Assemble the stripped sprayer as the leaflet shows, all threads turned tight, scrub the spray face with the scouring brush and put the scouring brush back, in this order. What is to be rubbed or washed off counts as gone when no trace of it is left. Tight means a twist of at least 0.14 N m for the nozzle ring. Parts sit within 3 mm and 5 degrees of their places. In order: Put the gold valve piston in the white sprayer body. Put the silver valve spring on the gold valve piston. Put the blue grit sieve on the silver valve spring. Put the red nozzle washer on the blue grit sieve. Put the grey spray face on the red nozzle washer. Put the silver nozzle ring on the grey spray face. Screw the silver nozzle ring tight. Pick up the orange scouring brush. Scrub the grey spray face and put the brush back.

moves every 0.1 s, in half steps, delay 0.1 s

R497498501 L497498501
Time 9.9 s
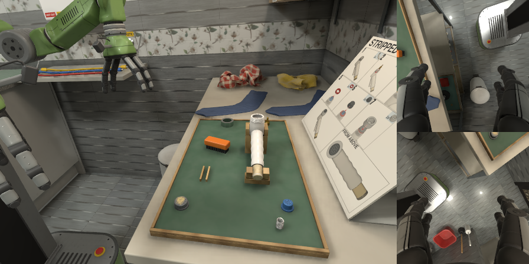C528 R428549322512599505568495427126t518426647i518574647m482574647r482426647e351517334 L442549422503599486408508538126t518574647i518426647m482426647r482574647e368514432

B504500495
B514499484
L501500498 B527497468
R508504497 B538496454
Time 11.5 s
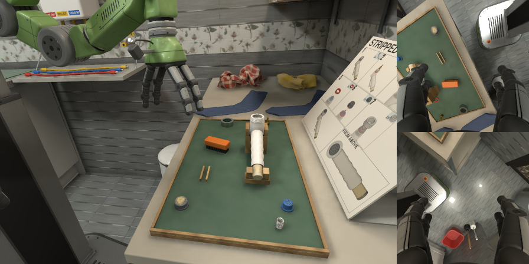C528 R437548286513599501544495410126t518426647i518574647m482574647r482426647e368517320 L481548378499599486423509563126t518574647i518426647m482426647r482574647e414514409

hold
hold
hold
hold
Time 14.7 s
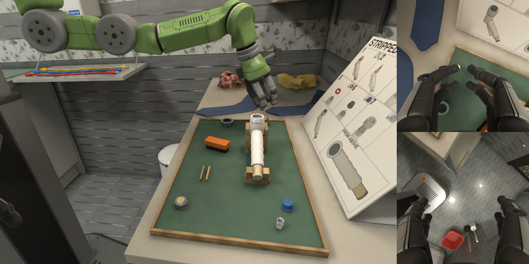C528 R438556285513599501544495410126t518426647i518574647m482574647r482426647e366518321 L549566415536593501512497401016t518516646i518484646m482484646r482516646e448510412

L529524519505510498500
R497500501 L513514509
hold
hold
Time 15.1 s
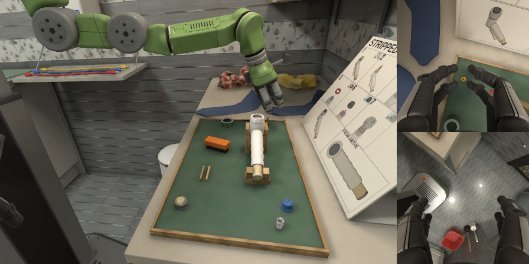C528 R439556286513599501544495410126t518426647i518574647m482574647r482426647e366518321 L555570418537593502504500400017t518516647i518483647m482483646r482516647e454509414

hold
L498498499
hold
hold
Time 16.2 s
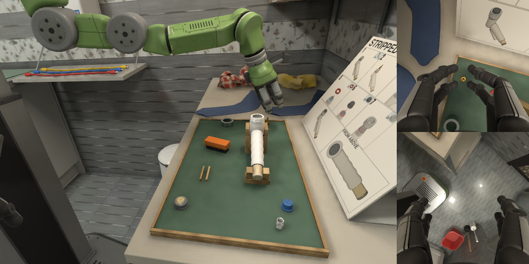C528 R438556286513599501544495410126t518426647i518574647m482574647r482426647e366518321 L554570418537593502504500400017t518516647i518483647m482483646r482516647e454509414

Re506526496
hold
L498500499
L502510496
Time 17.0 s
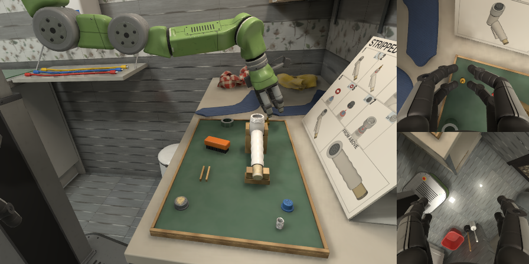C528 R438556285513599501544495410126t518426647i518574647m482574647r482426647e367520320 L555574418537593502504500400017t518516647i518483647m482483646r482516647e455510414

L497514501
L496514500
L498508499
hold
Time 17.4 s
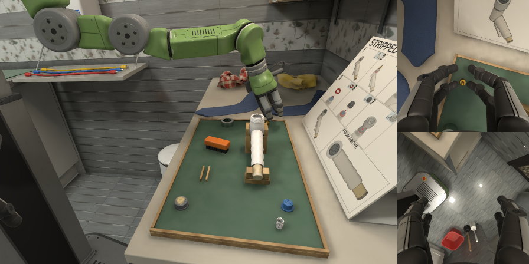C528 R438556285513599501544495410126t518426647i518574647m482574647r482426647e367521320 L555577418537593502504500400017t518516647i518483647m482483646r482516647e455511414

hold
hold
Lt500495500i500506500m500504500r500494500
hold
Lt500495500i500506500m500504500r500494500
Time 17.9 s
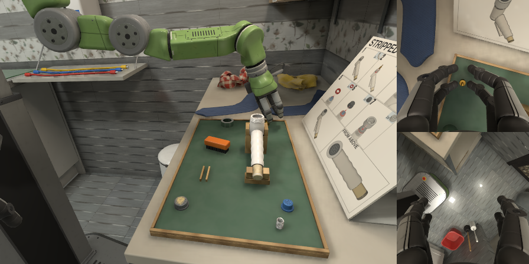C528 R438556285513599501544495410126t518426647i518574647m482574647r482426647e367521320 L555578418537593502504500400015t518515647i518484647m482484646r482515647e455511414

Lt500495500i500506500m500504500r500494500
Lt500495500i500506500m500504500r500494500
Lt500495500i500506499m500504500r500494499
Lt500499500i500502499m500501500r500497499
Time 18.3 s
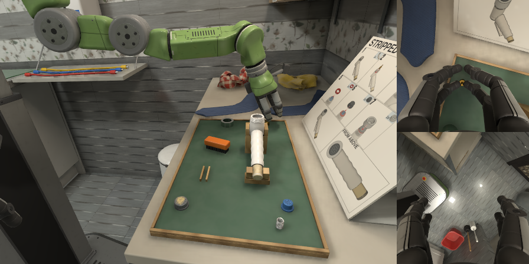C528 R438556285513599501544495410126t518426647i518574647m482574647r482426647e367521320 L555578418537593502504500400001t518508647i518492647m482488647r482509647e455511414

Lt500497498i500506497m500506497r500493496
Lt500496497i500508496m500508496r500491495
hold
Lt500498499i500504498m500505498r500495498
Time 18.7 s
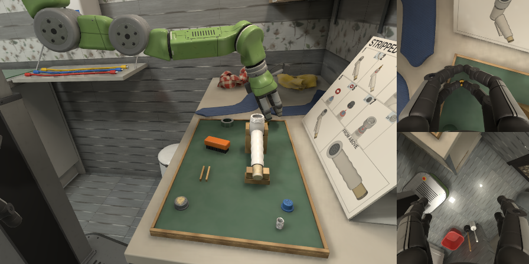C528 R438556285513599501544495410126t518426647i518574647m482574647r482426647e367521320 L555578418537593502504500400000t518507646i518494646m482489646r482507646e455511414

L495488496
L494470490
L486452478500506500500
L478440458500512500500
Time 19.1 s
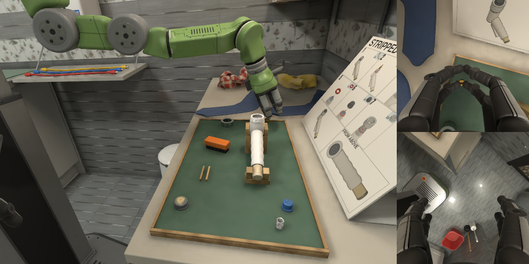C528 R438556286513599501544495410126t518426647i518574647m482574647r482426647e367521320 L555574416537593502504500400000t518507646i518494646m482489646r482507647e455510413

L470436443500514500500
L468434433500516500500
L467436430500518500500t500498499i500503499
L466438430499518502500
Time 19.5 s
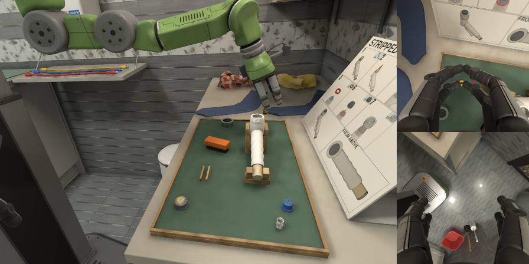C528 R438556285513599501544495410126t518426647i518574647m482574647r482426647e367521320 L549561404538593498493501400000t518507646i518494646m482489646r482507647e449508410

R497500501 L465440427499518502500
L464444424499516502500
L465452427499514502500
L466462432500512500500
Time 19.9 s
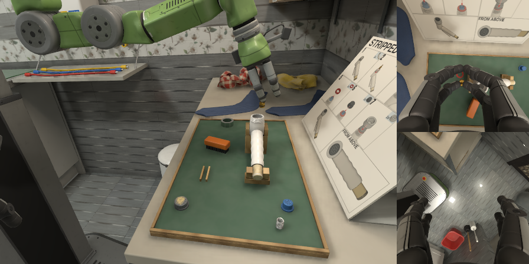C528 R438556286512599501544495410126t518426647i518574647m482574647r482426647e367521320 L542549388537593493481500402000t518507646i518494646m482489646r482507647e444505406

L473482447500510500500
L482504464
L491514482
hold
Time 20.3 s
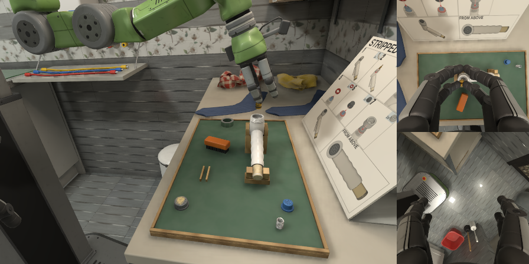C528 R438556285513599501544495410126t518426647i518574647m482574647r482426647e367521320 L537547378536593491476501403000t518507646i518494646m482489646r482507647e441504403

hold
L497498501
hold
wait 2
L501498498504500506500
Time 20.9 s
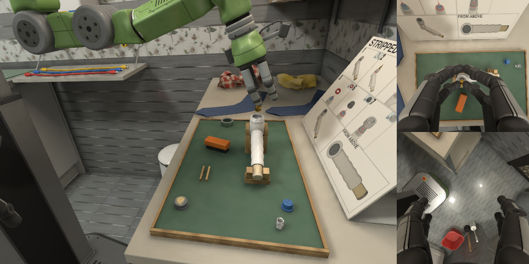C528 R438556285513599501544495410126t518426647i518574647m482574647r482426647e367521320 L537548378536593491476500403000t518507646i518494646m482489646r482507647e441505402

L504500497507500512500
L501504498506500510500
L495510502
L492518503
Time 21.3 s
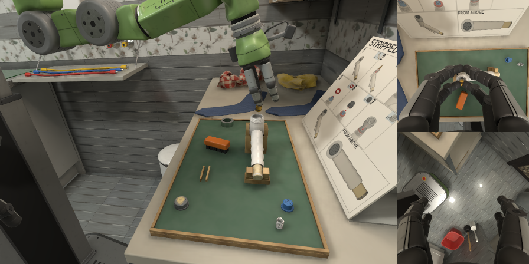C528 R438556285513599501544495410126t518426647i518574647m482574647r482426647e367521320 L538548378531595495475502403000t518507646i518494646m482489646r482507647e445502401

L495522502500500500500
L497520501
L497512501
L497506501
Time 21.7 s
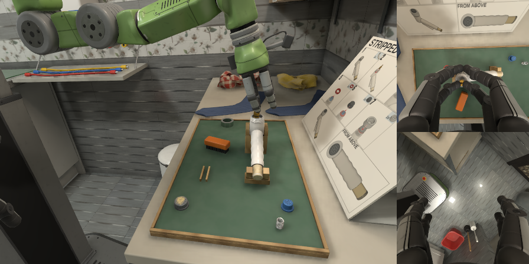C528 R438556286513599501544495410126t518426647i518574647m482574647r482426647e367521320 L537553378530595495475503403000t518507646i518494646m482489646r482507647e444504401

L498504499
L498506499
R497498501 L497506501
Lt500500499i500500499m500502499r500498499
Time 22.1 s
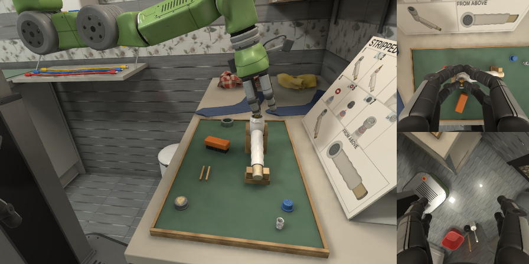C528 R438556285513599501544495410126t518426647i518574647m482574647r482426647e367521320 L537554378530595495475503403000t518507646i518494646m482489646r482507647e444505401

Lt500505500i500495500m500499500r500504499
L497500501t500508501i500491501m500496501r500508500
Lm500496500r500508500
hold
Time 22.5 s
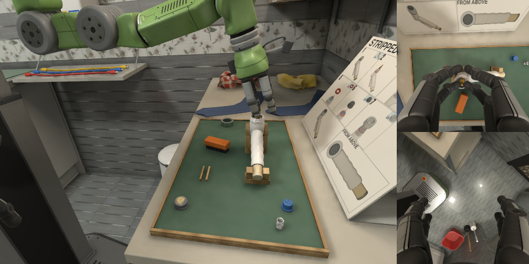C528 R438556285513599501544495410126t518426647i518574647m482574647r482426647e367521320 L537555378530595495475503403006t518511646i518490646m482488646r482510646e444505401

Lr500502500
hold
hold
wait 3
L497494479t500504499i500495499m500496500r500504500
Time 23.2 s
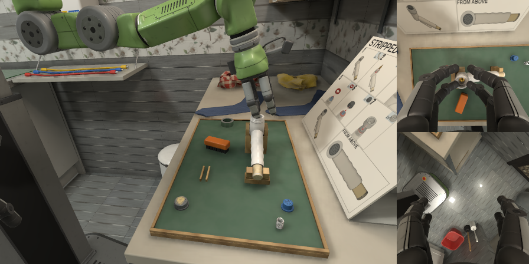C528 R438556285513599501544495410126t518426647i518574647m482574647r482426647e367521320 L537555378530595495475503403014t518515647i518485647m482484646r482516646e444505401

L497492452498498499500
L497498425499496497500t500503500i500496500
L495508406500494496500
L493516396498494495500
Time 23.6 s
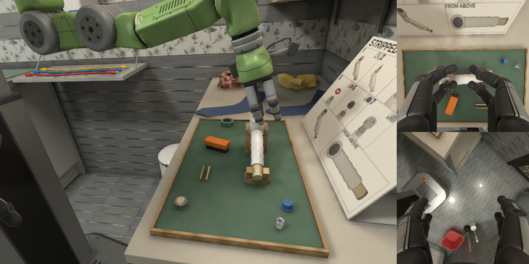C528 R438556286513599501544495410126t518426647i518574647m482574647r482426647e367521320 L536555367531595495477502403023t518519646i518481646m482481646r482519646e445505398

L492520394496494494500
L494524394495494496500
L493526396495494496500
L495532397496494494500
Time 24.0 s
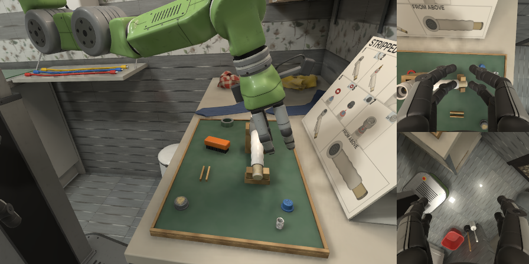C528 R438556285513599501544495410126t518426647i518574647m482574647r482426647e367521320 L536560344534594495482502402023t518519647i518480647m482481646r482519646e447506388

L493536401496494494500
L493538410
L495540424497496496500
L496540449
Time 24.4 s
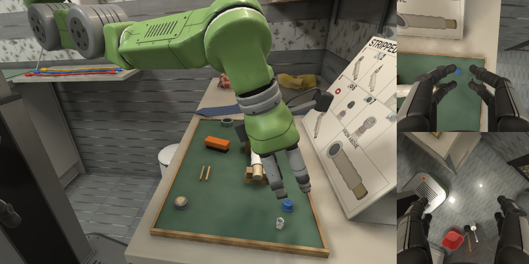C528 R438556285513599501544495410126t518426647i518574647m482574647r482426647e367521320 L535568324537593496486501401023t518519647i518480647m482481646r482519646e451506376

L497538474
L499522493
hold
hold
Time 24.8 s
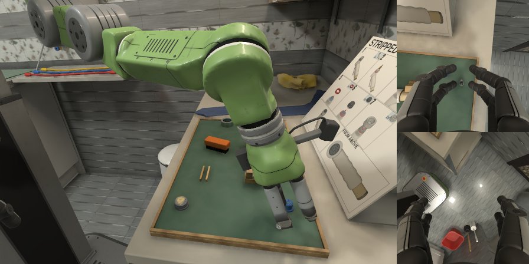C528 R438556285513599501544496410126t518426647i518574647m482574647r482426647e367521320 L535574318538592496487501401023t518519647i518480647m482481646r482519646e452506371

hold
hold
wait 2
L500500504
hold
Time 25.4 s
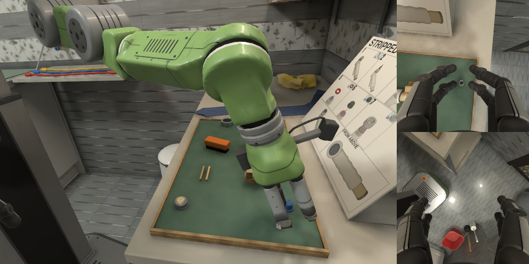C528 R438556285513599501544496410126t518426647i518574647m482574647r482426647e367521320 L535574318538592495487500401023t518519647i518480647m482481646r482519646e452506371

hold
hold
L497510505
L494522508
L494526508
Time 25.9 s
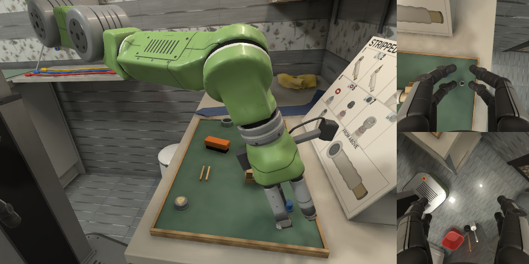C528 R438556285513599501544496410126t518426647i518574647m482574647r482426647e367521320 L535575319538592495487500401023t518519647i518480647m482481646r482519646e452507371

L498522504
L499516502
L499512502
hold
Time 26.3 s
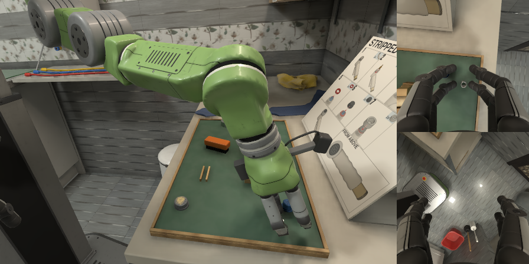C528 R438556285513599501544495410126t518426647i518574647m482574647r482426647e367521320 L534580319538592495487500401023t518519647i518480647m482481646r482519646e452508372

hold
hold
Lt500495500i500505500m500504500r500495500
hold
Lt500495500i500505500m500504500
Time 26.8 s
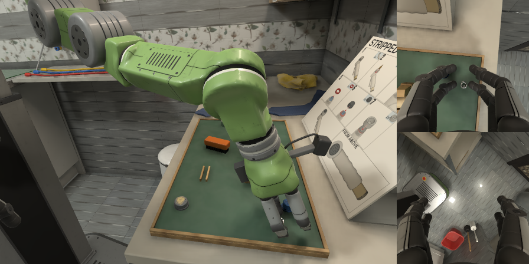C528 R438556285513599501544496410126t518426647i518574647m482574647r482426647e367521320 L534581319538592495487500401021t518518647i518481647m482481646r482519646e452509372

Lt500495500i500506500m500504500r500495500
Lt500496500i500505500m500504500r500495500
Li500504500m500504500
Li500502499m500501499r500498499
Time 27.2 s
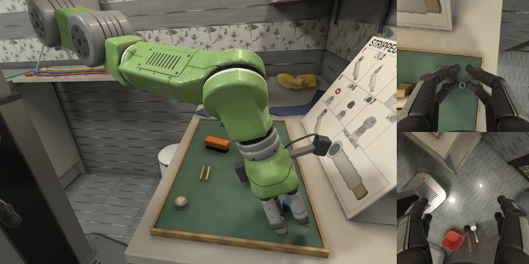C528 R438556285513599501544496410126t518426647i518574647m482574647r482426647e367521320 L534581319538592495487500401008t518511647i518488647m482486646r482513647e452509372

Lt500496498i500506497m500506497r500494497
hold
Lt500496498i500505498m500507498r500493497
hold
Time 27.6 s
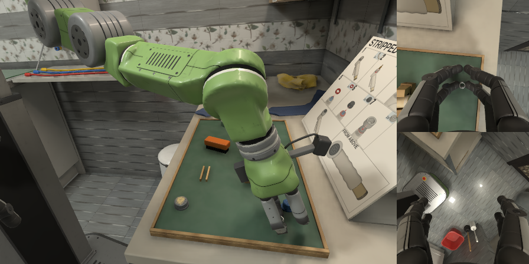C528 R438556285513599501544496410126t518426647i518574647m482574647r482426647e367521320 L534581319538592495487500401000t518508645i518493645m482487646r482512646e452509372

Lt500498500r500493498
Lt500499500i500501500m500505499r500495499
L497488505
L497470510r500495498
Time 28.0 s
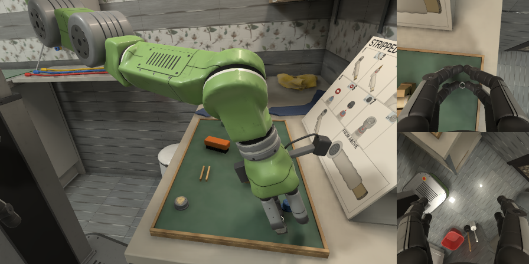C528 R438556285513599501544496410126t518426647i518574647m482574647r482426647e367521320 L534581319538592495487500401000t518507645i518493645m482487646r482512647e452509372

L500452527500502500500t500503501i500497502m500503500r500498500
L502444555500504500500m500504500r500497499
L503444575500504500500m500505500r500497500
L502446586500504500500r500496499
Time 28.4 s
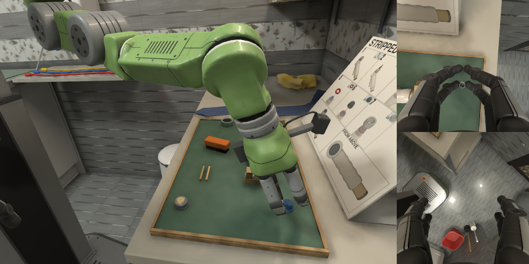C528 R438556285513599501544496410126t518426647i518574647m482574647r482426647e367521320 L534573325538592495485500401002t518509646i518491646m482487647r482513647e450509376

L502450590500506500500m500505499r500495499
L503456593502506501500m500506498r500494498
L505458594502504501500
L505460594502504501500r500493498
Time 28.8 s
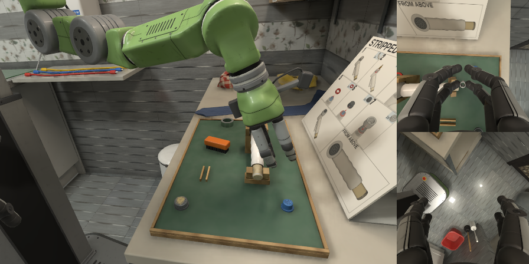C528 R438556285513599501544496410126t518426647i518574647m482574647r482426647e367521320 L535562343538592493481500402004t518510646i518490647m482488648r482513648e445510388

L504464596502506501500m500506497r500493497
L503466597502506501500m500507497r500492497
L504470591500504500500
L503476584500502500500r500492497
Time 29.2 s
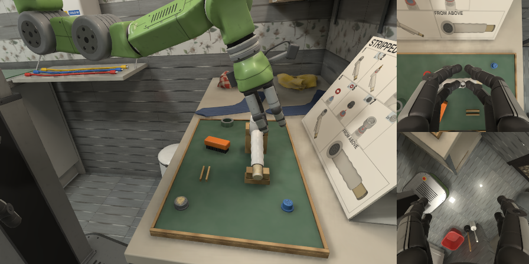C528 R438556285513599501544496410126t518426647i518574647m482574647r482426647e367521320 L536554363538592491477500403004t518510646i518490647m482488647r482512648e442509397

L502486568m500508497r500491496
L500500545
L498508526r500490496
L499504511m500509496
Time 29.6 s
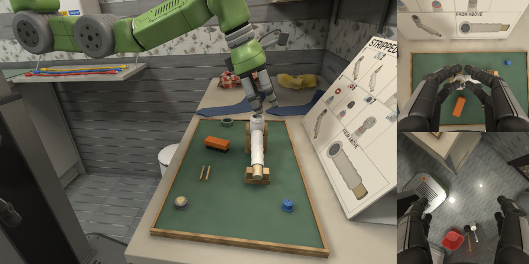C528 R438556286513599501544495410126t518426647i518574647m482574647r482426647e367521320 L537552377537592491476500403004t518510646i518490647m482488647r482512647e440509402

Lr500490496
Lm500510496
Lr500489496
hold
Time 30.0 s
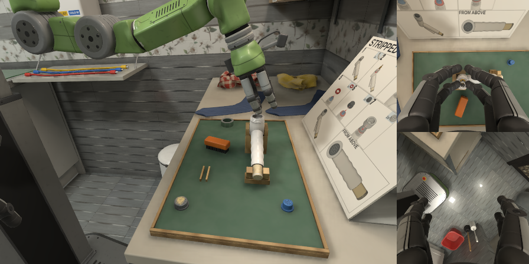C528 R438556285513599501544495410126t518426647i518574647m482574647r482426647e367521320 L537553379537592491477500403004t518510646i518490647m482488647r482512647e440510403

Lm500511496r500488495
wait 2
Lr500488495
Lm500512496r500487495
hold
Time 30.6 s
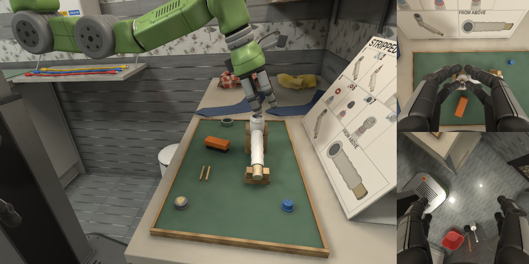C528 R438556285513599501544495410126t518426647i518574647m482574647r482426647e367521320 L537553379537592491477500403004t518510646i518490647m482488647r482512647e440510403

Lm500513495
hold
Lr500486494
Lm500514494
hold
L496500500r500485494
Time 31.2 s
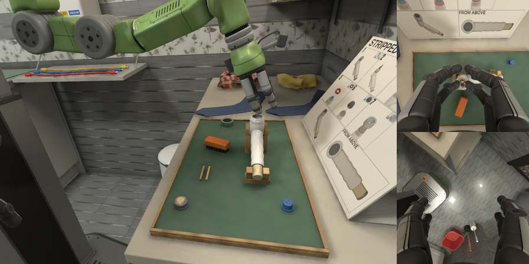C528 R438556285513599501544495410126t518426647i518574647m482574647r482426647e367521320 L537553379537592491477500403004t518510646i518490647m482488647r482512647e440510403

L496502500m500514494
L497504501
L497506501m500515493r500485493
L497506501r500484493
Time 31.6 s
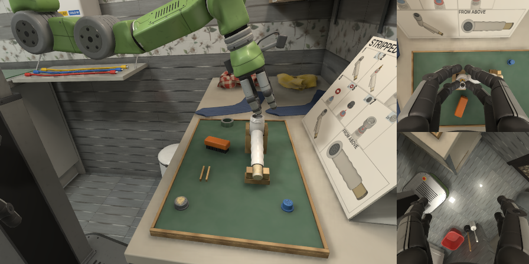C528 R438556285513599501544495410126t518426647i518574647m482574647r482426647e367521320 L537553379537592491477500403004t518510646i518490647m482488647r482512647e440510403

L497506501
L497504501m500515493
L497504501t500503500i500497500m500512493r500487493
Lt500509500i500491500m500506494r500493494
